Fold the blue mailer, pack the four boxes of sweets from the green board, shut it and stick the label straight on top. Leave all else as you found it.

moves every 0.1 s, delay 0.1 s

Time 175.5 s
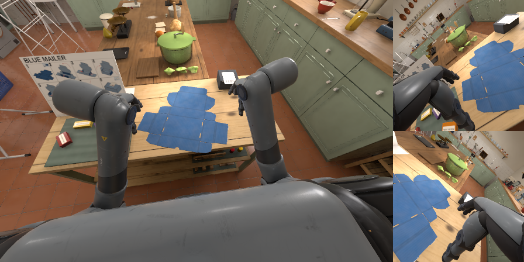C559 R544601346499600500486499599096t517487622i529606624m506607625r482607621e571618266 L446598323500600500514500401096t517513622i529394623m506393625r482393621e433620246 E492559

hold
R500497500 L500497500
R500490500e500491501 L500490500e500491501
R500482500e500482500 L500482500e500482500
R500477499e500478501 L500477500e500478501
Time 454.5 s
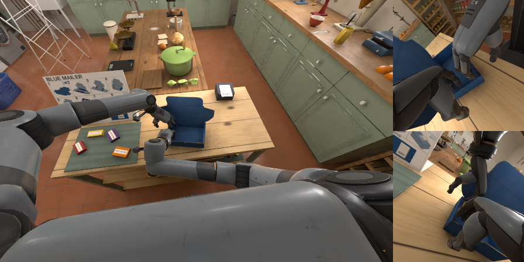C558 R460658328499600508510492599053t517512624i527582625m506582625r484581621e546617275 L455658351480598503402480507050t517487623i527419625m506422622r484418621e400566289 E492559

Ri500498501 Lm500496503
Lm500495504
R503513502496501498500i500497501 Lm500494504
R503507502t500505500i499494500m500495500r500495500 L496504501m500492504
R503497502i499489500 L496496501499500500500
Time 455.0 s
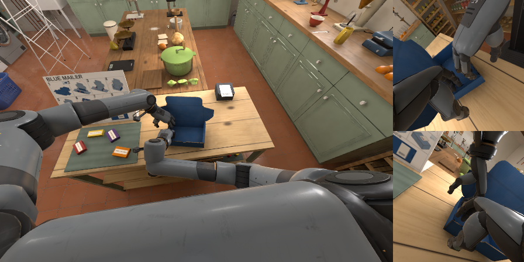C558 R460658328499600508510492599053t517513624i527583625m506581625r484581621e546617275 L455657352480598503402480507050t517487623i527419625m506423623r484418621e400566289 E492559

R508485499m500495500r500495500 L498491501499498497500m500493503
R518474493t500504500i500495500m500495500r500495500 L503489499499494493500
R533477492t500504500i500498500m500495500 L507489495500491489500m500502499
R546489499499500500500t500504500e540502495 L509491493500491487500m500504498e488501488
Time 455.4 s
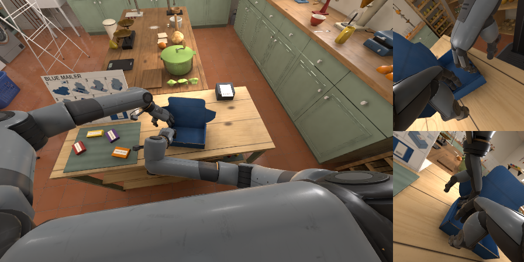C559 R469650325500600505510495599037t517519624i526573625m506573625r485573621e553618272 L457653349490600500400490500054t517487623i527419625m506415626r484418621e397565284 E492559

R553500509498500500500t500504499i500497499r500499500e546500496 L507495495500493490500
R553505518t500502500i500500499e545497495 L503498500500496495500m500502499
R553505521e543494493
R553504518499501500500i500501500e542492492
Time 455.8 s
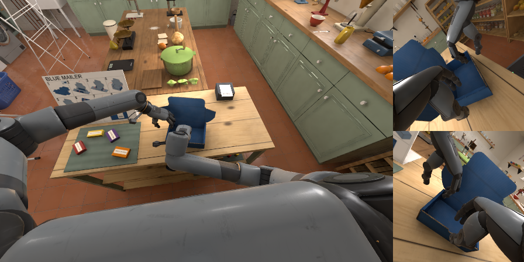C559 R492650331500600503510497599033t517522624i526571624m506572625r485572621e573617269 L459651348500600500400500493052t517487623i527419625m506419625r484418621e394565281 E492559

R554502513498501500500e542490489
R555499508e543487486
R554496501e543484481
R553495495499500500500e543481477
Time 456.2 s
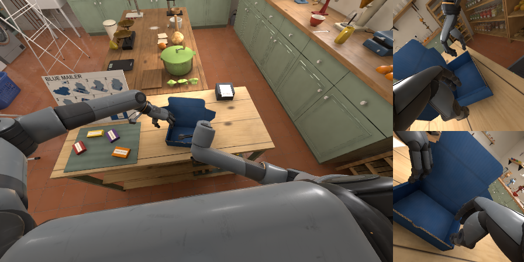C559 R516650334499600502511498599033t517522624i526571624m506572625r485572621e592611263 L459651348500600500400500493052t517487623i527419625m506419625r484418621e394565281 E492559

R552492489
R552490484
R551489480
R549488478499500499500
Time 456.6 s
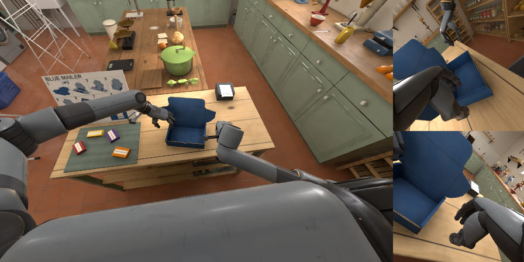C559 R536647329499600501511499599033t517522624i526571624m506572625r485572621e610599249 L459651348500600500400500493052t517487623i527419625m506419625r484418621e394565281 E492559

R536490482e529465476
R517495491e514481489 L500501500
hold
L499501500
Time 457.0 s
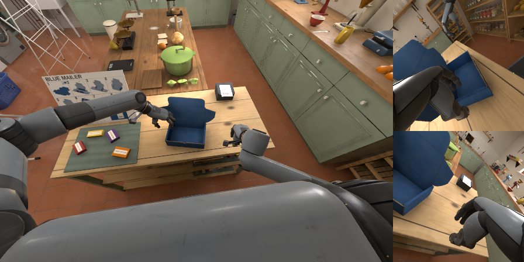C558 R548643323500600500511500599033t517522624i526571624m506572625r485572621e617590243 L459652348500600500400500493052t517487623i527419625m506419625r484418621e394565282 E492559

hold
hold
hold
L501499499
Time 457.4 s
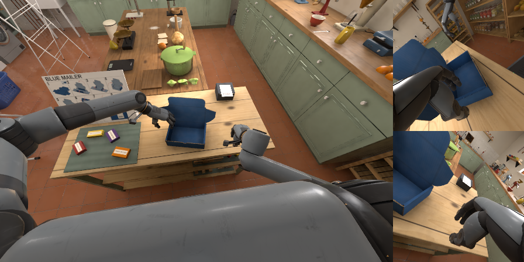C558 R548643323500600500511500599033t517522624i526571624m506572625r485572621e617590243 L459652348500600500400500493052t517487623i527419625m506419625r484418621e394565281 E492559

hold
hold
hold
R482502507497500501500
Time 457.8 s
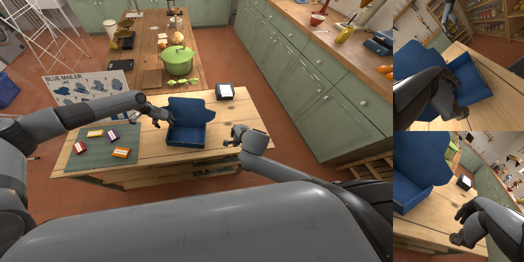C559 R548643323500600500511500599033t517522624i526571624m506572625r485572621e617590242 L459651348500600500400500493052t517487623i527419625m506419625r484418621e394565281 E492559

R464504514493500501500
R456505517492500501500
R456505517492500501500
R457504517492500501500
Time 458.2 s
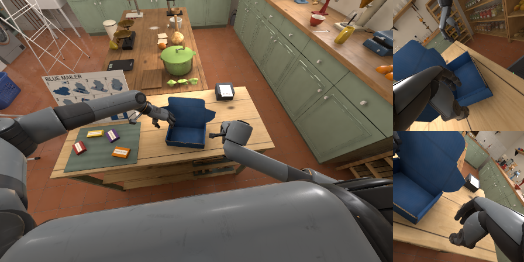C559 R531646329498599489511511599033t517522624i526571624m506572625r485572621e604604258 L459651348500600500400500493052t517487623i527419625m506419625r484418621e394565281 E492559

R459505516492499501500e464516538
R463508514494499501500e468511532
R468511513495500501500e471508524
R475515511496501501500
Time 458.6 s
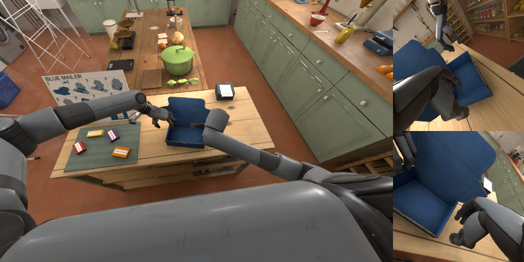C559 R514649336498598479510521597033t517522624i526571624m506572625r485572621e589609272 L459651348500600500400500493052t517487623i527419625m506419625r484418621e394565281 E492559

R481517508497500501500
R490511504
R497503501500500500500
R500500500
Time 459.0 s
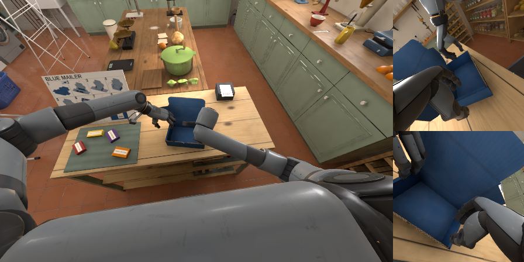C559 R509654338497597476510525596033t517522624i526571624m506572625r485572621e584611275 L459651348500600500400500493052t517487623i527419625m506419625r484418621e394565281 E492559

hold
hold
R500504500
R500508501
R500508501
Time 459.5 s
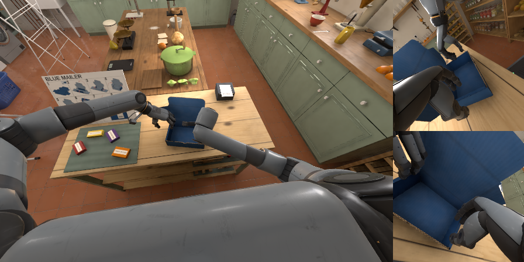C559 R509655338497597476510524596033t517522624i526571624m506572625r485572621e584611275 L459651348500600500400500493052t517487623i527419625m506419625r484418621e394565281 E492559

R500506500
R500507499
R500508498
R500508498m500503502 L500500500
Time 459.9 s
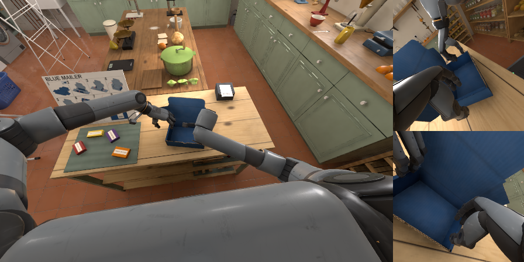C558 R509656339497597477510523597032t517522624i526571624m506569623r485572621e583611275 L459651348500600500400500493052t517487623i527419625m506419625r484418621e394565281 E492559

hold
Rm500505503
hold
Rm500506503
R500508497m500507504
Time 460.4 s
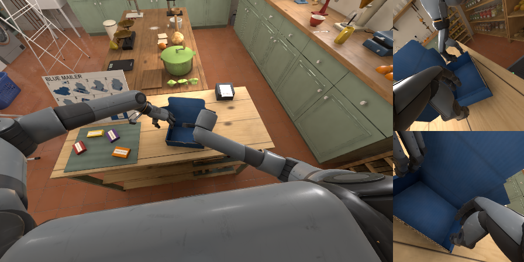C558 R509657339498597478510523597031t517522624i526571624m506568623r485572621e583611275 L459651348500600500400500493052t517487623i527419625m506419625r484418621e394565281 E492559

R500510497m500508504
R501512497
R501512497m500509505
R501512497m500510505
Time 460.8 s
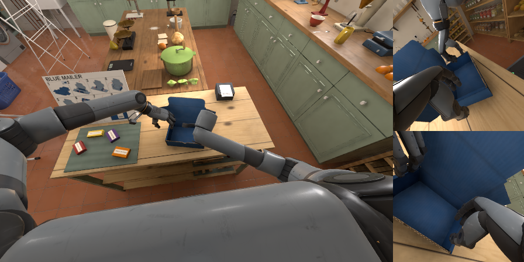C558 R509657340498598478510522597031t517522624i526571624m506567622r485572621e583611275 L459651348500600500400500493052t517487623i527419625m506419625r484418621e394565282 E492559

Rm500512505
hold
Rm500514506
R501510496m500515506
R501501496m500516506
R503489495m500517506
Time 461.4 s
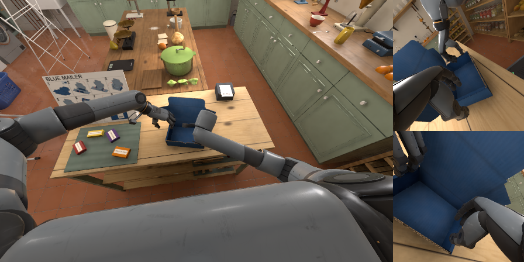C558 R509657340498598478510522597031t517522624i526571624m506568623r485572621e583611275 L459651348500600500400500493052t517487623i527419625m506419625r484418621e394565282 E492559

R515479492500500501500m500516505
R528472487503500500500m500505501
R539478483506500500500m500493498e538487476
R546487482508500499500m500489496e544482468
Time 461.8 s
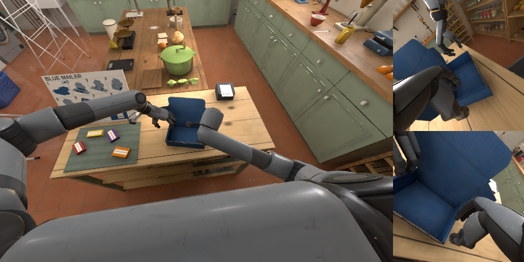C559 R517648335498598480510520598039t517522624i526571624m506583628r485572621e594608268 L459651348500600500400500493052t517487623i527419625m506419625r484418621e394565281 E492559

R549493482509500499500m500491497e545477461
R549495483509500499500
R549495483509500499500
R545495483508500499500
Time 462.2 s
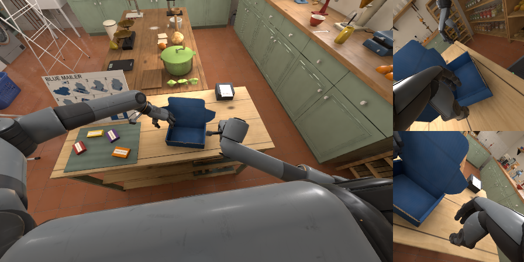C559 R538645328499600494510506599033t517522624i526571624m506572625r485572621e612596250 L459651348500600500400500493052t517487623i527419625m506419625r484418621e394565281 E492559

R527497489505500499500
R509499496
L499501500
hold
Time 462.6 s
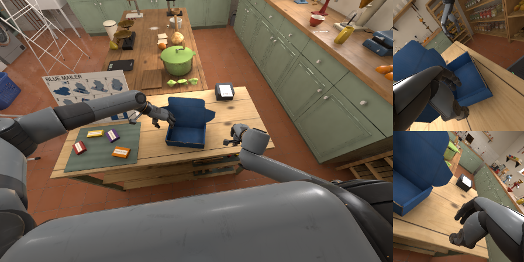C558 R548643324500600500510500599033t517522624i526571624m506572625r485572621e617590243 L459651348500600500400500493052t517487623i527419625m506419625r484418621e393565281 E492559

hold
hold
L502499499499492501500t500495500i500505500m500505500r500505500
L503500498498485502500
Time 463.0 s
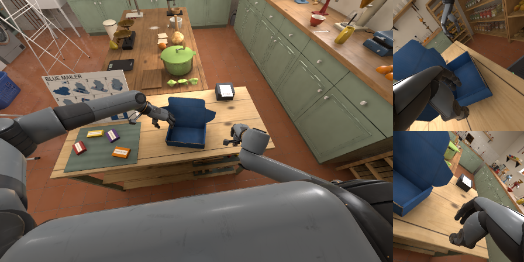C558 R548643324500600500511500599033t517522624i526571624m506572625r485572621e617590243 L459651348500600500400499491052t517487623i527419625m506419625r484419621e393565281 E492559

L503500497498482503500i500505500m500505500r500505500
R500500500 L502500496498482503500t500496500i500505500m500505500r500505500
L502499497498482502500t500496500i500505500m500504500r500505500
L503500497498482502500t500496500m500503500
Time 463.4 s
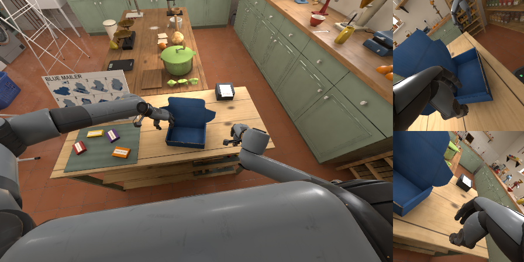C559 R548644324500600500511500599033t517522624i526571624m506572625r485572621e617590243 L460651346496600496406494465039t517482624i526426625m506426625r485426621e391561279 E492559

L503501497498481503500t500497500i500503500
L503500496498481503500t501488498i499507498m500504499
L503500496498482502500t500499500i500499500m500501500
L502501496498482502500i500497500m500499500
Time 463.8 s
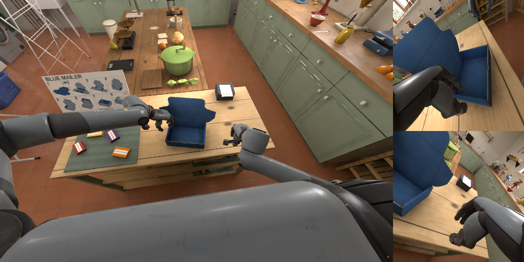C559 R548644324500600500511500599033t517522624i526571624m506572625r485572621e617590243 L461651345493599491420489441026t517473623i525432624m506430624r485428621e389561277 E492559

L502500497498481502500
L502500497498481503500
L503500498498482503500t500501500
L503501498498482503500e502507500
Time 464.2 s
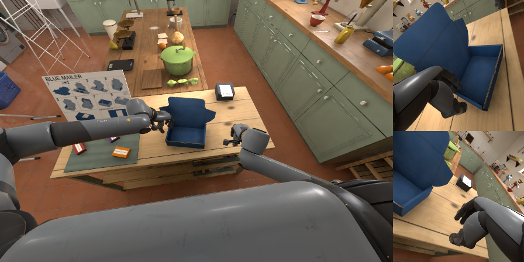C559 R548644324500600500511500599033t517522624i526571624m506572625r485572621e617590243 L462651343493599486440485422033t517477623i526428624m506428624r485428621e389566275 E492559

L502501497497482502500
L502501498497482502500
L502502499498481502500
L503504499498481502500
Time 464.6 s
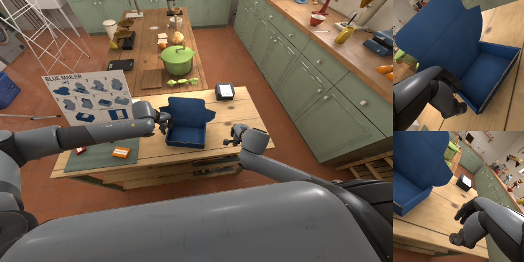C559 R548643324500600500511500599033t517522624i526571624m506572625r485572621e617590243 L463652342494598480468479408033t517478623i526428624m506428624r485428621e391570275 E492559

L503505500497482502500
L502507501497484501500
L502505501498490501500
L501501501
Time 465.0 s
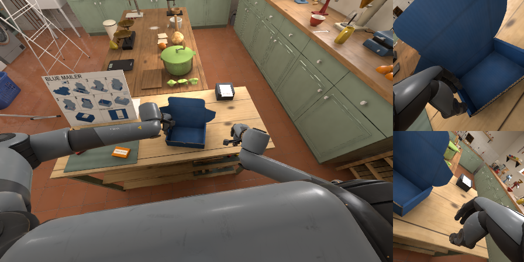C559 R548643324500600500511500599033t517522624i526571624m506572625r485572621e617590243 L464654342498597475490475404033t517478623i526428624m506428624r485428621e394574277 E492559

hold
hold
L500502500
L501505500
